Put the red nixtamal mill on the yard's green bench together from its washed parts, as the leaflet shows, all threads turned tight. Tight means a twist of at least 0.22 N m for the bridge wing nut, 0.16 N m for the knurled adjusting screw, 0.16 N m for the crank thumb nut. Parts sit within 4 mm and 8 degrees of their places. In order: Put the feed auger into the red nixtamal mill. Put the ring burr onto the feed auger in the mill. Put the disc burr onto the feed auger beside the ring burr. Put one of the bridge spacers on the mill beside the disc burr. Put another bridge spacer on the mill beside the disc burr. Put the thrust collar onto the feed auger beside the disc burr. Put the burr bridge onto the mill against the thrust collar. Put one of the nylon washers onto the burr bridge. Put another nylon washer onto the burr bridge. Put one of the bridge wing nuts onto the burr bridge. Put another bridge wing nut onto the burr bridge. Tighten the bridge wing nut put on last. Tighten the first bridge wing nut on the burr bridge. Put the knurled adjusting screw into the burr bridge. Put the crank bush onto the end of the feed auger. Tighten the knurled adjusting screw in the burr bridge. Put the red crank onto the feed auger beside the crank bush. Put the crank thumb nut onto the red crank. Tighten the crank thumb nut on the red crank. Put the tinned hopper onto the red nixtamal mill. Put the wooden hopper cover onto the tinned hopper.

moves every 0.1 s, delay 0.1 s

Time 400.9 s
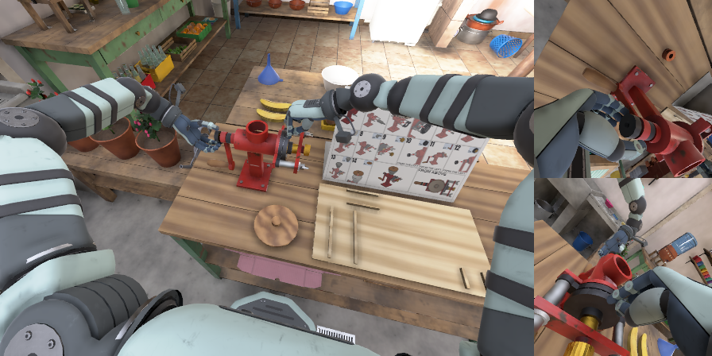C555 R515594356476596510411473538000t513544598i523541605m504534599r492534551e566526284 L464607367597500477502400508038t513486604i518436605m503435605r489435602e407554310

Lt500496500i500505500m500505500r500506500
Li500505500m500505500r500506500
Lt500496500i500500499m500505500r500506500
Lt500496500i500499500m500505500r500506500
Lm501500500r500506500
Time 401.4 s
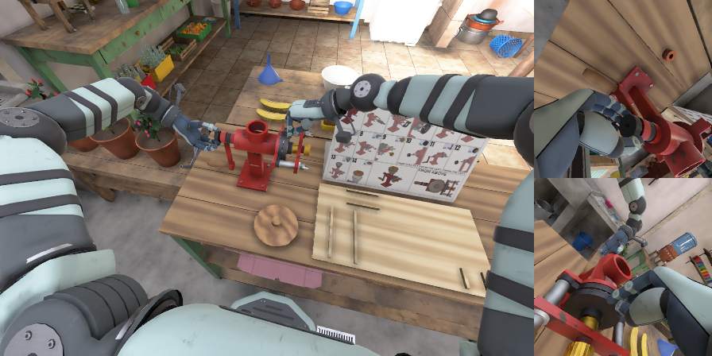C555 R515594356475596510411473538000t513544598i523541605m504534599r492534551e566526284 L464607367597500477502400508028t513481604i518439605m503442605r489444602e407554310

Lt500490498i500507499m500503499r500502500
Lt501480494i500514497m500507498
Lt502474490i499517495m500509496
Lt502479493i499513497m501508497
Li499514496m501509497r500501500
Lt501480493
hold
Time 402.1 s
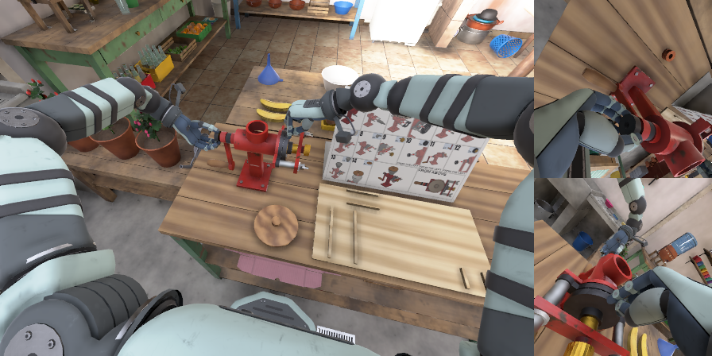C555 R515594356475596510411473538000t513543598i523541605m504534599r492534551e566526284 L464607367597500477502400508024t513478604i518441605m503443605r489448603e407554310

hold
L500501499524500495500
L501501499544500490500
L500499499533499492500t502476492
L501499500512499497500t501473490i499514496m500509497
Lt501471489i499517495
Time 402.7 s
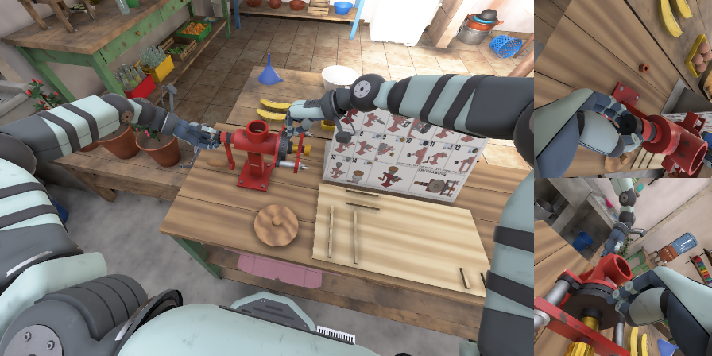C555 R515594356476596510411474538000t513543598i523541605m504534599r492534551e567526284 L464607367597500478492405468024t515479604i518441605m503444605r489448603e396558302

L501499500501500500500t500478493i500513497m501508498
Rm500507504 Lt500476491i500514496m501509497
Lt500477492m501509497
Rt493495501 L501500500504500499500t500479493i499513497m501508497
L501500500523500495500
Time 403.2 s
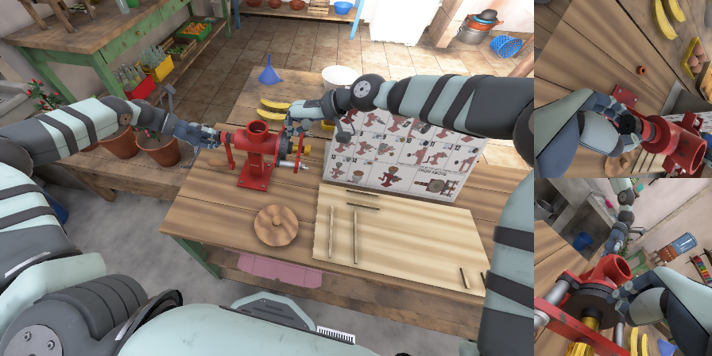C555 R515594356475596510411473538000t513543598i523541605m504535599r492534551e567526284 L464607367598500478492406466023t514478604i518441605m503443605r489448603e396558301

L501500499539500492500t501477492m500509496e478523478
L501500499530500494500t501474490i499515495m500510496
Lt501477492i499514496m500509497
Lt501474490i499515495m501510496
Lt500479493i499512497m501508497
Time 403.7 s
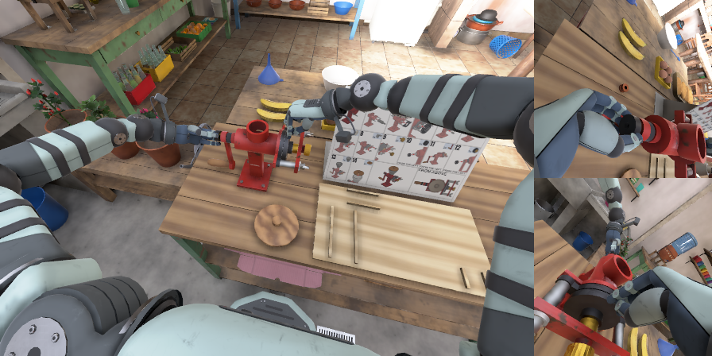C555 R515594356476596510411473538000t514543598i523541605m504535599r492534551e567526284 L464606367597500477484428432023t514479604i518442605m503444605r489448603e389565295

L501500500504500499500t501474491i499515496m501509497
L501500500524500495500t501471489i499517495m501510496
L501500500541500491500t500474490i500515495
L501500499531500493500t501471489i500517495
Lt501470488m501511496
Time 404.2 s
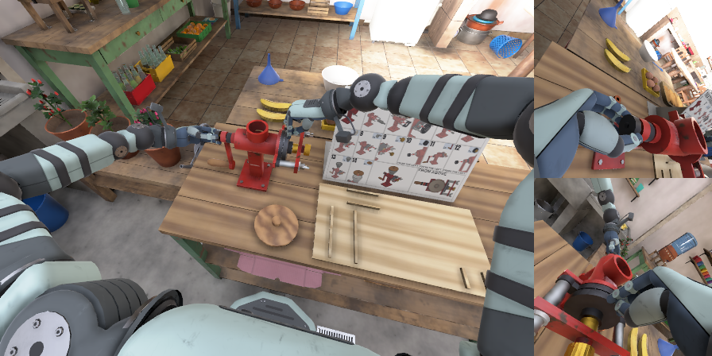C555 R515594356476596510411473538000t514543598i523541605m504535599r492534551e567526284 L464606367597500477480455413023t513478604i518442605m503443605r489448603e388569293

L501500500t501473489i499516495m501510496
Ri502503500 Lt500479493i499512497m500508497
Rm499507504 Lt500484496i499509498m500506498
Lt500494499i500503499m500502499
Lt500499500i501500500m501500500
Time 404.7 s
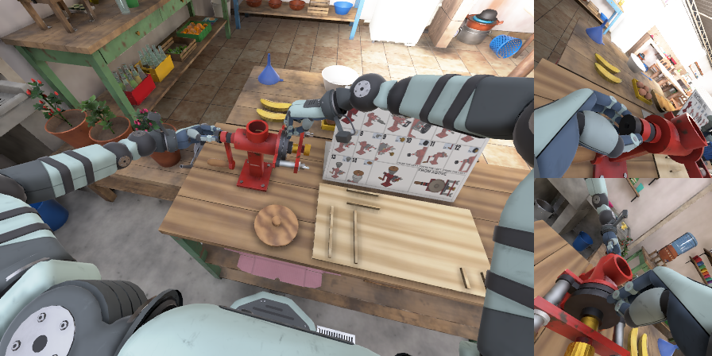C555 R515594356475596510411473538000t513543598i523541605m504535599r492534551e567526284 L464606367597500477479464409025t513480604i519441605m503443605r489448603e388570292

Lt500500499i500499500m500499500r500499500
Ri503504501 Lm500499500r500498500
Lt500500499i500499500m500499500r500498500
Lt500502500i500497500m500497500r500496500
Lt500506501i500493500m500494500r500492500
Lt500510501i499491500m500491500r500489500
Lt500508500i499494500r500489500
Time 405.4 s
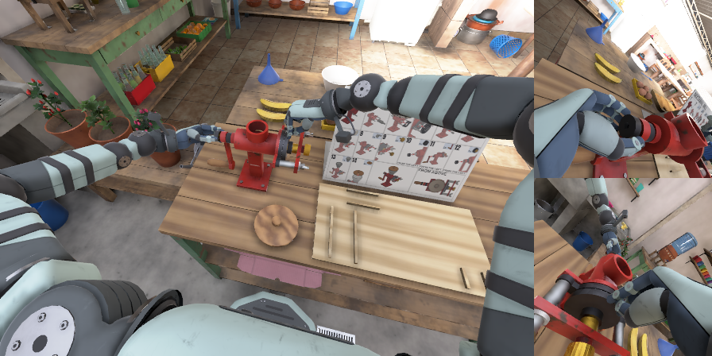C555 R515594356475596510411473538000t513543598i523541605m504535599r492534551e567526284 L464607367597500477479464409039t513487605i518433606m503436605r489439603e387570292

Lt500504500i499498500r500492500
hold
hold
Lt500499500
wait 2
L500500499490500502500t500499500i500501500m500501500r500501500
L500499499478500505500
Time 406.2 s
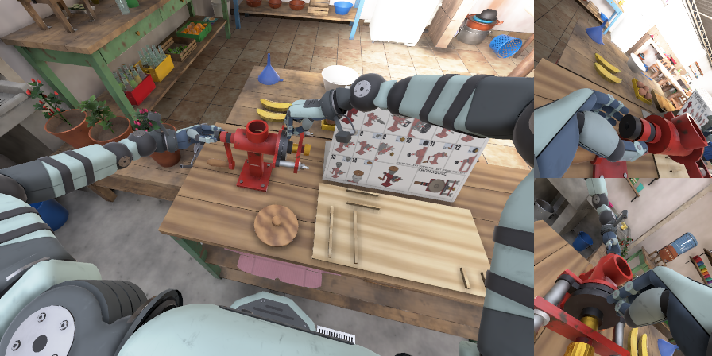C555 R515594356475596510411473538000t513543598i523541605m504535599r492534551e567526284 L464607367597500477479462410046t513490605i517431606m503432605r489431603e387569292

L501499500467500507500
L501499500459500509500
L501499500455500510500
L501499500455500510500
L500499500459500510500
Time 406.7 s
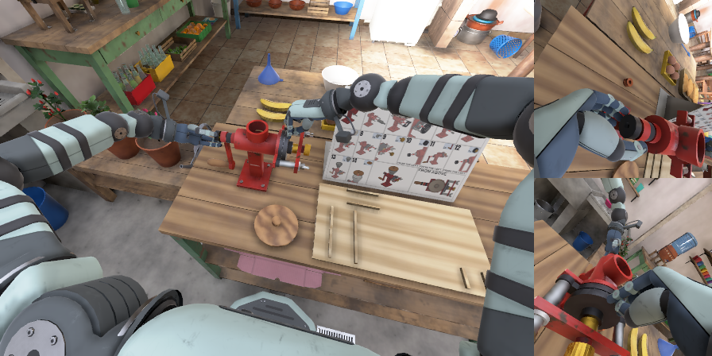C555 R515594356476596510411473538000t513543598i523542605m504535599r492534551e567526284 L464606367597499478488415449044t513489605i517432606m503433605r489432603e392562298

L500499500464500508500
L501499499473500506500
L501500499482501504500
L500500499491501502500
hold
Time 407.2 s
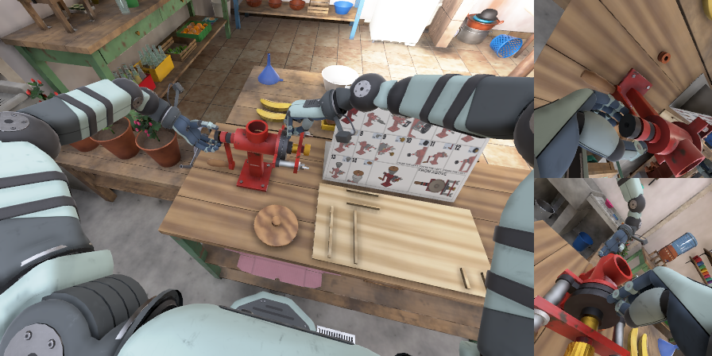C555 R515594356475596510411473538000t513543598i523542605m504535599r492534551e566526284 L463606367598500478501400505044t513489605i517432606m503433605r489432603e406555309

hold
L501500500500500500500
hold
hold
L500499500
L499498500499500501500t500498500i500502500m500502500r500502500
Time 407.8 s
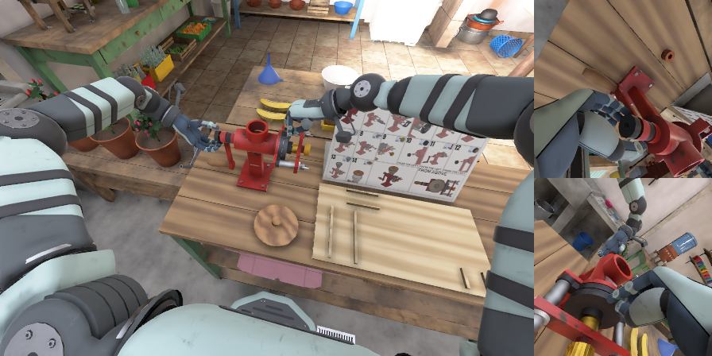C555 R515594356475596510411473538000t513543598i523542605m504535599r492534551e566526284 L464606367598500478501400508044t513489605i517432606m503433605r489432603e407555310

Lt500495500i500505500m500505500r500505500
Li500505500m500505500r500505500
Lt500495500i500506500m500505500r500506499
Lt500496500i500506500m500505500r500506499
Lt500496500i500506500m500505500r500506500
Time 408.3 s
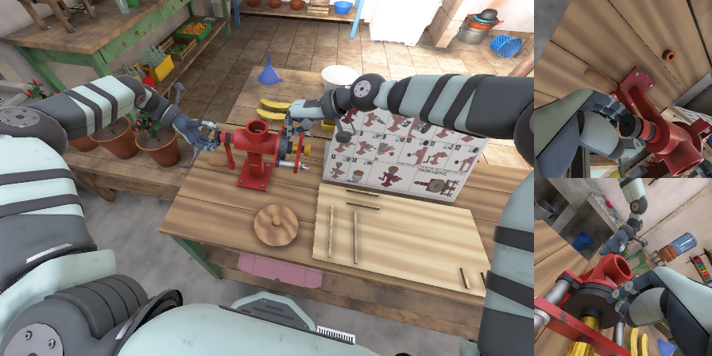C555 R515594356475596510411473538000t513543598i523542605m504535599r492534551e566526284 L463606367598500478502400509034t513485605i517438606m503438605r489437602e408554310

Rm500506504 Lt500496500i500501500m500505500r500505500
Lt500496500m500501500r500505500
Lt499495500i500500499r500505500
Lt499495500m500500499r500505500
Lt500495499i500506499m500504499r500502500
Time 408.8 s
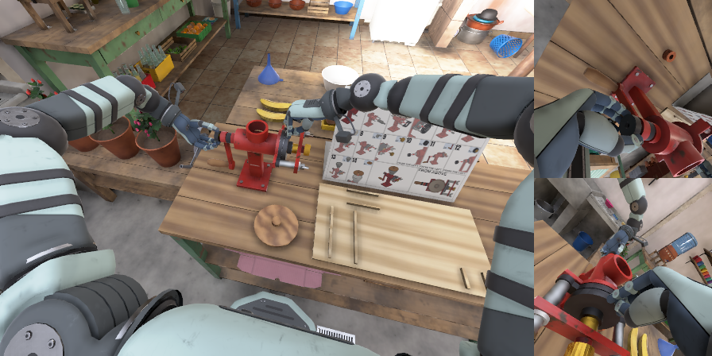C555 R515594356475596510411473538000t514543598i523542605m504535599r492534551e566526284 L463606367598500478502400509026t513479605i518438606m503440606r489447602e408554310

Lt502484495i500513498m500508498
Lt503473489i499519495m501511496r500499500
Lt504470487i499521494m501512496
Lt504470487i499521493m501512496
Lr500501500
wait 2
L501501500524500495500
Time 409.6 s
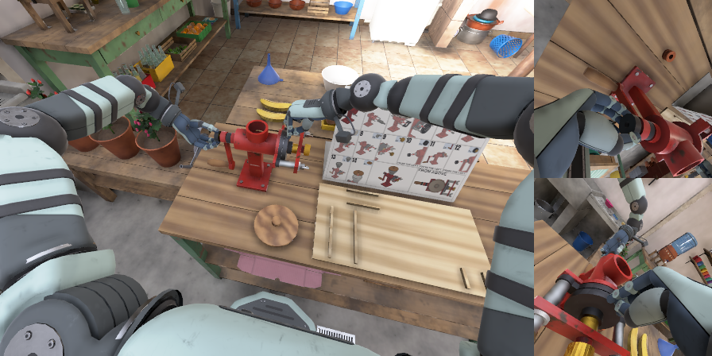C555 R515594356475596510411473538000t514543598i523542605m504535599r492534551e566526284 L463606367598500478502400509022t512476604i518440606m503442606r489449602e408554310

L501501500544500490500
L501499499533499493500
L501499500512499498500
hold
L502499500500500500500
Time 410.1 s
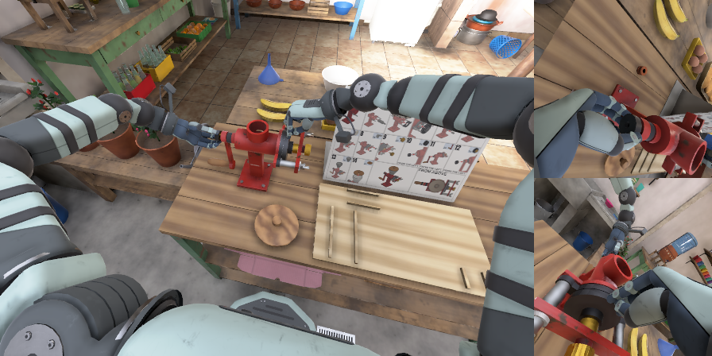C555 R515594356475596510411473538000t514543598i524542606m504535599r492534551e567526284 L464606367598501478493406466022t513477604i518441605m503443605r489449602e396558301

hold
hold
L501500500523501495500
Rm499506504 L501501500543501491500
L501500500532499493500
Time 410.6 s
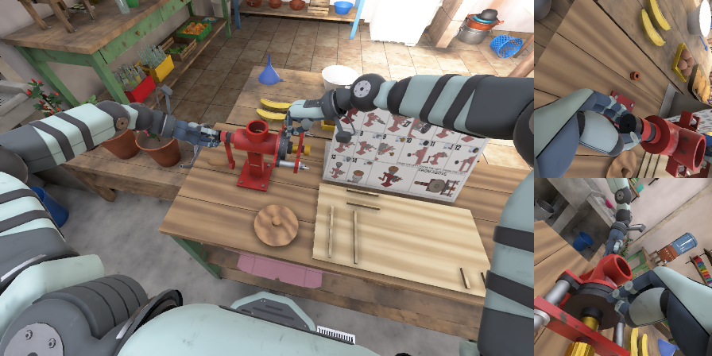C555 R515594356475596510411473538000t514543598i524543606m504535599r492534551e567526284 L464606367597501477486422439022t514477604i518441605m503443605r489449602e390563296

L501500500512499497500
hold
hold
hold
hold
L501500501519500496500
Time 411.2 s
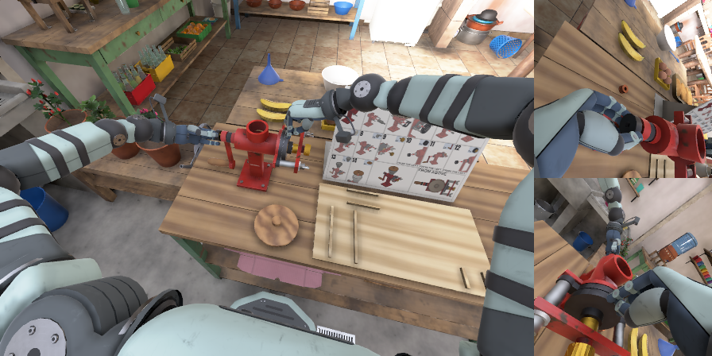C555 R515594356475596510411473538000t513543598i524542606m504535599r492534551e567526284 L464606367598500478485429431022t515477604i518441605m503444605r489449602e389564294

L501500501535500493500
Ri502502500 L501499500527500494500
L501498500511500497500t499469486m501508497
L501498501
Lt496470486
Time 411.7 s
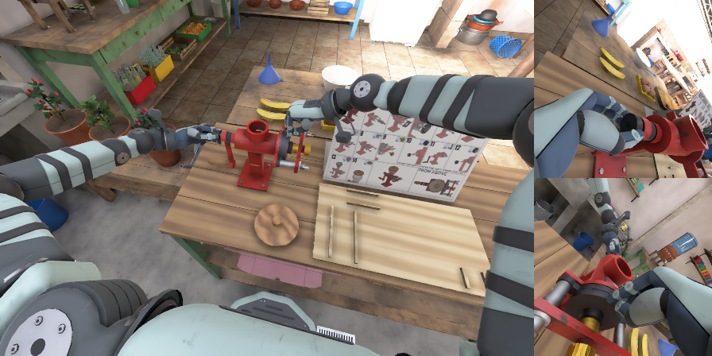C555 R515594356475596510411474538000t513543598i523542605m504535599r492534551e567526284 L464607367597500478480457412021t518477604i517441605m503445605r489449602e388569292

hold
L501498501504500499500
L501498501518500496500
L501498501531500494500
L501498501524500495500t495470486
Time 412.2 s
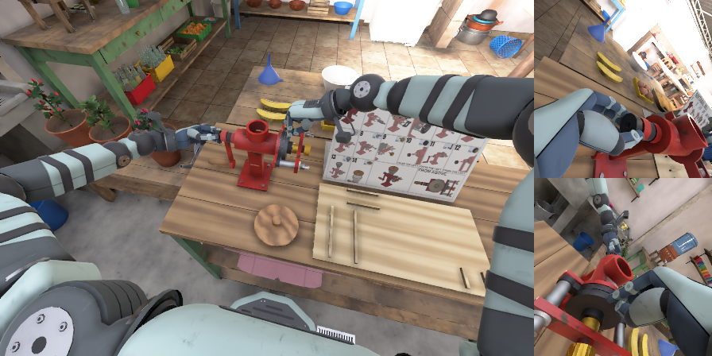C555 R515594356475596510411474538000t513543598i524542605m504535599r492534551e567526284 L464607367597500478479467408021t517477604i517441605m503445605r489449602e388570293

Ri502502500 L501498500510500497500
hold
L501499500
hold
Lt504471488m500512496
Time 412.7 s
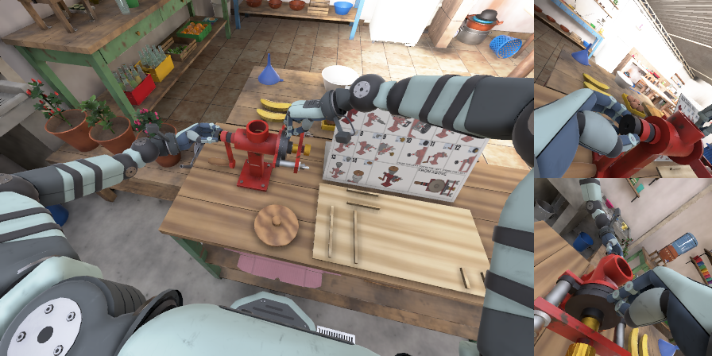C555 R515594356475596510411473538000t513543598i524542606m504535599r492534551e567526284 L464606367598500478478489403022t509476604i518441605m503442606r489449602e389574294

Ri501502500
Rm500506504 Lt504474490i499516495m501510496
Lt501489497i500507499m501504499
Lt500499500i500499500m500499500
L501500500t499500500m500499500r500499500
Li500499500m500499500r500498500
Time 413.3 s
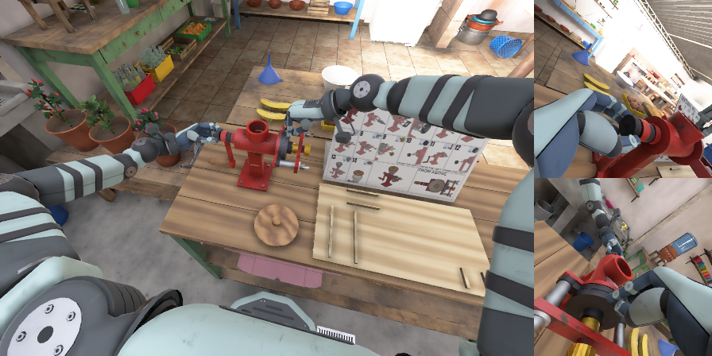C555 R515594356475596510411473538000t514543598i524542606m504535599r492534551e567526284 L464606368598499478478489403026t509479604i518440606m503441606r489448602e389574295

Lt500500499i500499500m500499500r500498500
Lt500501499i500498500m500497500r500497500
Lt501506500i500494500m500495500r500493500
Lt502510500i499492500m500492500r500489500
Lt503510501i499492500m500492500r500488500
Lt502506501m500496500r500491500
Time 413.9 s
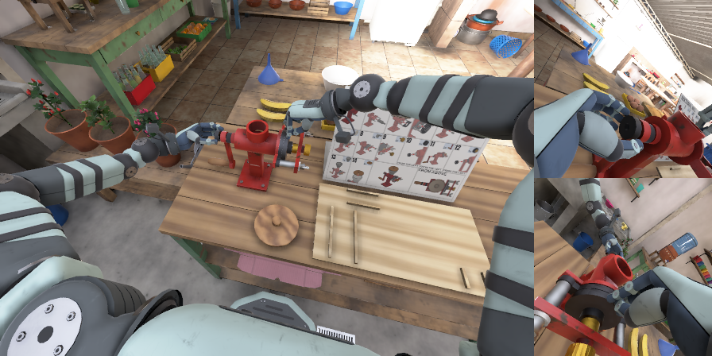C555 R515594356475596510411473538000t514543598i524542606m504535599r492534551e567526284 L464606367597499478478489403040t510487604i518433606m503434606r489438602e389574294

Lt502502500i500499499m500499499
Lt501500500i500501500
Lr500499500
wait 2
L501499500490500503500t500498500r500501500
L501499500479500505500t501494500i500503500m500501500
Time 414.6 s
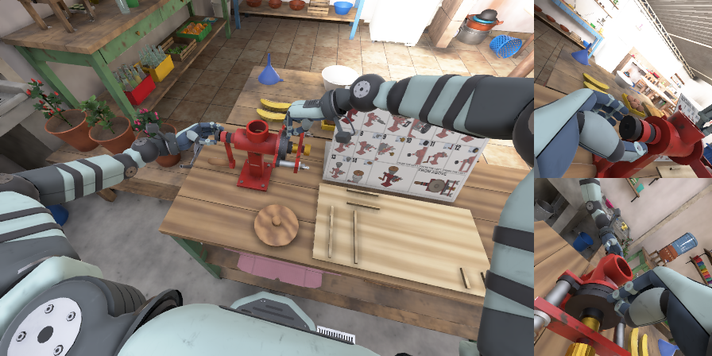C555 R515594356475596510411473538000t514543598i524543606m504535599r492534551e567526284 L464606367597499478478489403046t512490604i518431606m503432605r489431602e389574294

L501499499469500507500t500499500i500501500
L500500499461500508500
L500499500457500509500t500502500
L500500500456500510500e512482515
L501500500457500511500
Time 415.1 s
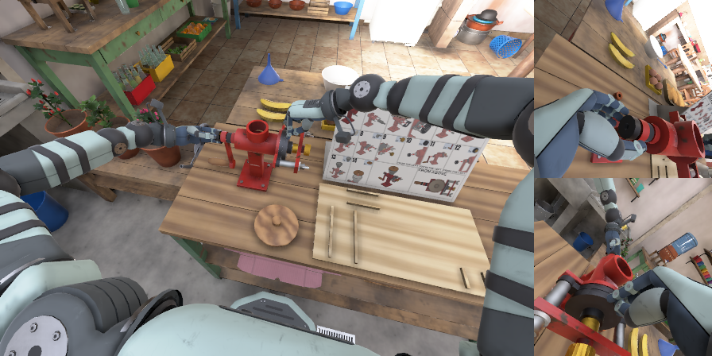C555 R515594356475596510411473538000t514543598i524543606m504535599r492534551e567526284 L464606368597499478483434427043t513488605i518432606m503433605r489432602e389565294

L501499500458500510500
L501498500461500509500
L501499500467501508500
L501500500475501506500
L501500499483500504500
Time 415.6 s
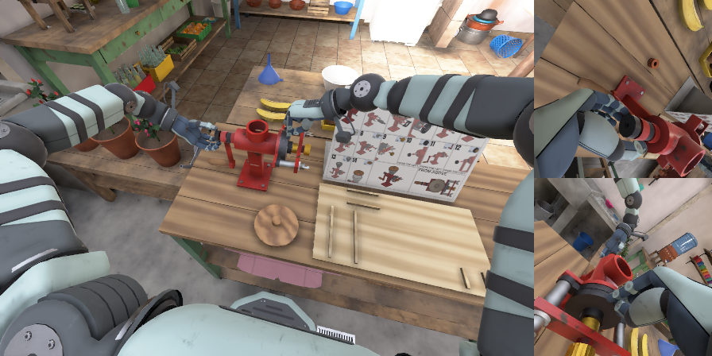C555 R515594356475596510411473538000t514543598i524543606m504535599r492534551e567526284 L463606368598500478498400492044t513489605i518432606m503433605r489432602e402555307

L500500499491500502500
hold
hold
Rt493495501 L502501499
L502502499500501500500t500498500i500502500m500501500r500502500
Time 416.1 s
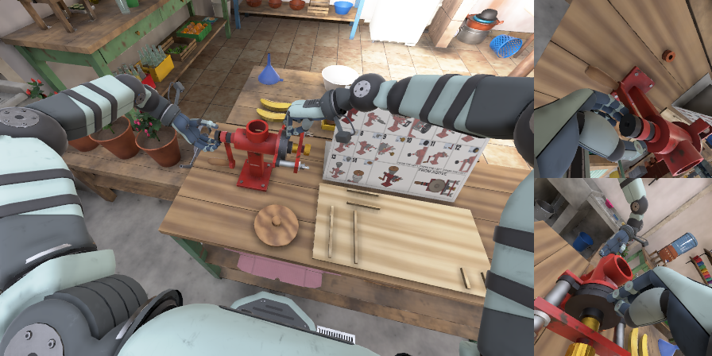C555 R514594356475596510411473538000t514543598i524543606m504535599r492534551e567526284 L463606367598500478502400509044t513489605i518432606m503433605r489432602e408554310

Lt500495500i500505500m500505500r500505500
Rm499507504 L501501499i500505500r500505500
Rt493496501 L501500499t500495500i500506500m500505500r500505500
Lt500496500i500506500m500504500r500505500
Lt500496500i500506500m500504500r500505500
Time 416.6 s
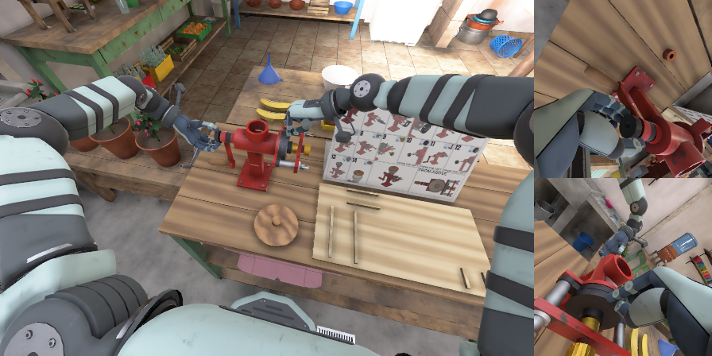C555 R514594356475596510411473538000t513542598i524543606m504535599r492534551e567526284 L464607367597500477502400509032t513483605i517439606m503438605r489438602e408554311

Lt500496500i500506500m500504501r500505500
Lt500496500i500501499m500504500r500505500
Ri501501500 Lt500501500m500505500r500505500
Lt500501500m500506500r500505500
Lt501485496i500511498m500504499
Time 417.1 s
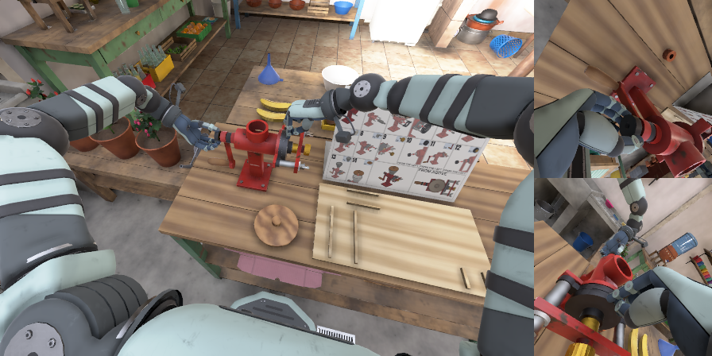C555 R514594356475596510411473538000t513542598i524543606m504535599r492534551e567526284 L464607367597500477502400509027t513482605i518441605m503443606r489446602e408554311

Lt503470489i499518495m500507496
Lt503470489i499518495m501508496
Lt504472490i499518494m501509496r500501500
Li499519494
Lt504472489i499520493
Lt504471488m500510496
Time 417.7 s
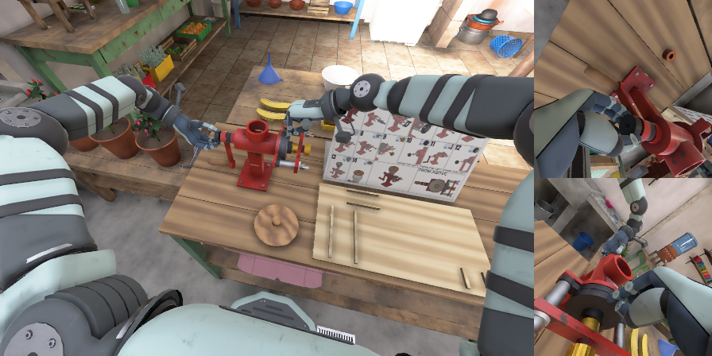C555 R514594356475596510411473538000t513542598i524542606m504535599r492534551e567526284 L464606367597500477502400509022t512478604i517442605m503444605r489449602e408554311

L501500500504500499500t505470487i500521493
L501501499524500495500t505469487
L501501499541500491500t505467486i500523492m501511496
L501500500531500493500t505464483i499524491
Ri501501500 Lt501463481i498525490
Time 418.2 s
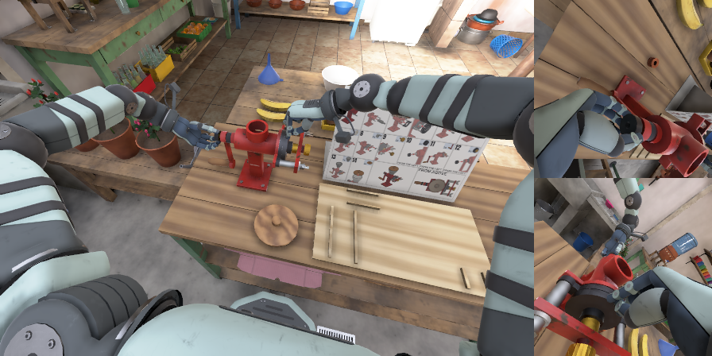C555 R515594356476596510411474537000t513542598i524542605m504535599r492534551e567526284 L464607367597500477493404471021t518478604i520442606m503447605r489450602e397559302

L502499502503499500500t498463481
hold
hold
hold
Li492526489
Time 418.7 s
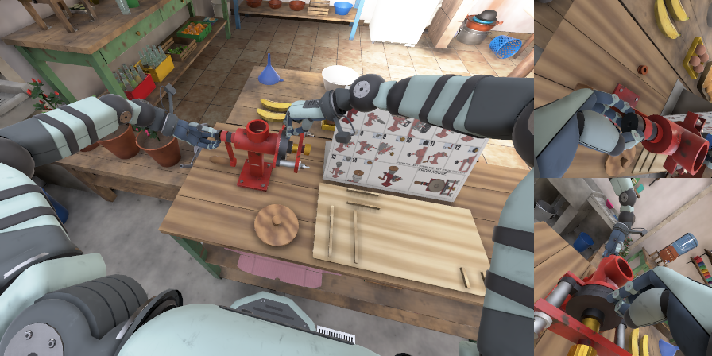C555 R514594356475596510411473537000t513542598i524543606m504535599r492534551e567526284 L464607367598500478493406467020t518478604i525443606m503447605r489450602e396559302

Ri500501500
L502499501502501499500
L502500501511501498500
L502500501520500496500t499464482
L501500500516500496500
